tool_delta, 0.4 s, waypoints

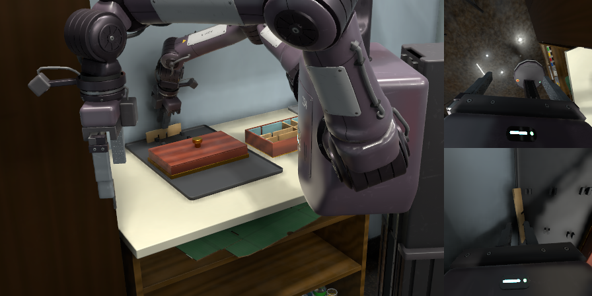R -219 616 1712, -23 91 34, 52 41 -75, 25. L -179 352 761, 0 100 0, -2 0 100, 110. Base. Camera 682, -1 39 92, 100 4 0

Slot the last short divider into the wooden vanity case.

R500512526 L500500500500500500500 B500500500
